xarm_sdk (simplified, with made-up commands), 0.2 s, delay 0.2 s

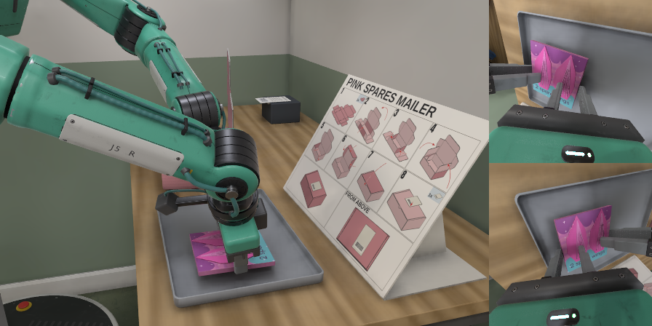R 659 -344 45, 1 42 -91, -27 87 40, 32. L 631 -250 46, 25 -33 -91, -27 88 -39, 32. Base. Camera 697 -945 436, -4 93 -36, 100 4 0
right.set_servo_cartesian([659.0, -343.9, 45.1, 156.3, 7.2, -165.7])
right.set_gripper_position(247)
left.set_servo_cartesian([630.5, -249.6, 45.9, -156.7, 7.7, -159.4])
left.set_gripper_position(250)
base.move(0.0, 0.0, 0.0)

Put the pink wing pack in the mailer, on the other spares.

right.set_servo_cartesian([628.7, -290.7, 83.9, 155.6, 7.0, -168.2])
right.set_gripper_position(234)
left.set_servo_cartesian([605.6, -204.5, 85.7, -155.5, 7.6, -162.2])
left.set_gripper_position(236)
